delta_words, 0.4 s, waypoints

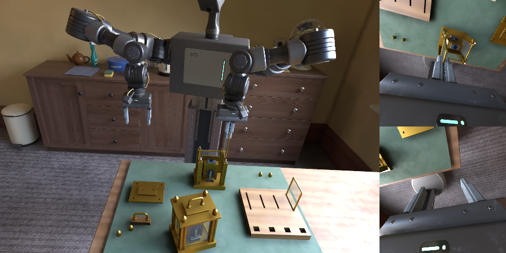R -183 527 934, 0 100 0, -100 0 0, 80. L 186 511 839, -1 100 0, -100 -1 -1, 3. Base. Camera 765, 3 50 87, 100 -7 0

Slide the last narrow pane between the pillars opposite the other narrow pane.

R right 0 L down 8 away 1 close 3 B500500500
